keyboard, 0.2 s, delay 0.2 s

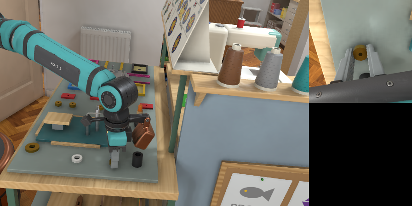R -56 592 738, 0 100 0, -22 0 97, 23. Camera 620, 5 46 89, 99 -11 0

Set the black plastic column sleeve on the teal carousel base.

> z12
